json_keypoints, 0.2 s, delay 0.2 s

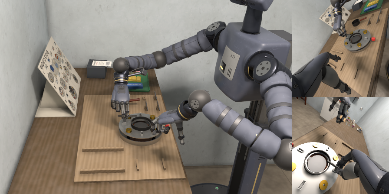R 550 -49 961, -3 6 -100, 19 98 5, 0, tips 15 39 124, 23 53 126, 7 53 125, -10 43 56, -22 42 51. L 438 214 1022, 0 0 -100, -70 72 0, 96, tips 15 9 124, 23 -102 126, 6 -104 125, -10 -40 66, -22 -39 59. Base. Camera 798 1145 1732, -24 -84 -48, -97 24 5
{"right": {"points": [553.7, -56.2, 1081.2, 548.2, -58.6, 960.9, 552.1, -39.0, 962.0], "thumb": [15.2, 39.1, 124.2], "index": [23.1, 52.9, 125.9], "middle": [7.4, 52.9, 125.5], "ring": [-10.0, 42.6, 55.9], "little": [-21.7, 41.5, 51.2]}, "left": {"points": [437.9, 214.0, 1142.4, 397.1, 255.5, 1022.5, 478.0, 172.3, 1022.3], "thumb": [14.8, 9.5, 123.9], "index": [23.3, -101.9, 125.6], "middle": [6.3, -103.5, 125.0], "ring": [-9.8, -39.9, 65.9], "little": [-21.6, -38.7, 59.2]}, "base": [0.0, 0.0, 0.000]}

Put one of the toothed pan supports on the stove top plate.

{"right": {"points": [565.8, -56.8, 1075.3, 549.9, -57.8, 955.9, 553.9, -38.2, 956.9], "thumb": [17.0, 56.2, 117.9], "index": [22.1, 43.9, 122.9], "middle": [5.4, 43.9, 120.5], "ring": [-10.4, 42.1, 56.3], "little": [-21.0, 40.7, 52.1]}, "left": {"points": [438.5, 214.2, 1142.1, 397.8, 255.5, 1022.3, 478.4, 172.7, 1022.0], "thumb": [14.8, 9.5, 124.0], "index": [23.3, -103.6, 125.4], "middle": [6.3, -103.7, 124.9], "ring": [-9.9, -40.0, 66.1], "little": [-21.4, -39.5, 59.0]}}
